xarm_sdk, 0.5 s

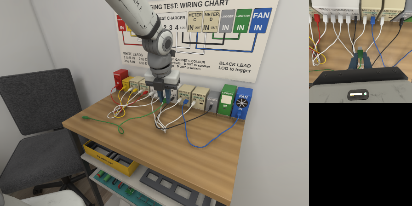R 404 -396 108, 21 -14 -97, -57 -82 -1, 16. Base. Camera -108 -260 398, 85 -16 -50, -21 -98 -5
arm.set_servo_cartesian([403.7, -396.2, 108.3, -179.5, -14.8, -34.9])
arm.set_gripper_position(122)
base.move(0.0, 0.0, 0.0)

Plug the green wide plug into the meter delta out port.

arm.set_servo_cartesian([396.2, -503.2, 72.3, -179.8, -15.0, -41.6])
arm.set_gripper_position(0)
base.move(0.0, -0.1, 0.0)
